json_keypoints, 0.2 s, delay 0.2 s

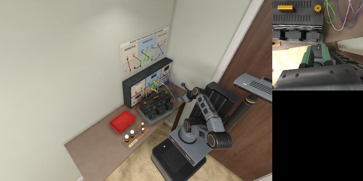R 27 -199 228, 10 -59 -80, -98 -19 2, 25. Base. Camera 773 238 1039, -41 -61 -68, -84 55 1
{"arm": {"points": [15.0, -128.3, 324.7, 48.4, -194.6, 227.7, 4.7, -203.1, 228.8]}, "base": [0.0, 0.0, 0.000]}

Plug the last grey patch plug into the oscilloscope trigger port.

{"arm": {"points": [23.1, -117.2, 324.8, 57.9, -181.8, 227.2, 14.2, -190.3, 227.4]}}
